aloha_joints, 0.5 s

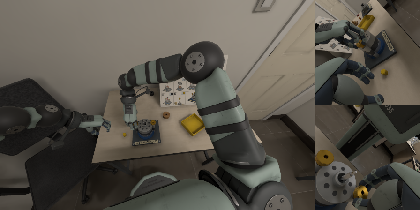R joints 129 -3 40 85 6 -77 -137, 398 13 109, 0 -1 -100, -97 22 -1, 19, tips 12 21 105, 20 53 106, 6 53 105, -8 34 54. L joints 144 53 36 123 28 -29 -93, 402 164 109, -1 0 -100, -18 98 0, 31, tips 13 -17 104, 20 -61 106, 5 -61 105, -8 -33 55. Torso joints 633. Base. Head -16 51. Camera 128 -19 561, 61 -18 -78, -28 -96 0
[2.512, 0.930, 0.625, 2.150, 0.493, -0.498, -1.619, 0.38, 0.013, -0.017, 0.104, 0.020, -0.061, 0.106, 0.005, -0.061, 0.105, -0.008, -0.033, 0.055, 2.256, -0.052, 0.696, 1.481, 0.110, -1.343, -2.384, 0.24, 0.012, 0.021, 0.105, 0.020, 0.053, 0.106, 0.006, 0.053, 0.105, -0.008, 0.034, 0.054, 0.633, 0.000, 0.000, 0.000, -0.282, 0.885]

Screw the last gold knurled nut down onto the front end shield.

[2.513, 0.931, 0.624, 2.151, 0.494, -0.498, -1.620, 0.38, 0.013, -0.017, 0.104, 0.020, -0.061, 0.105, 0.005, -0.061, 0.105, -0.008, -0.033, 0.055, 2.199, 0.284, 0.912, 1.749, 0.307, -0.860, -1.884, 0.04, 0.014, 0.034, 0.102, 0.019, 0.047, 0.104, 0.005, 0.048, 0.103, -0.008, 0.034, 0.050, 0.633, 0.000, 0.000, 0.000, -0.282, 0.885]
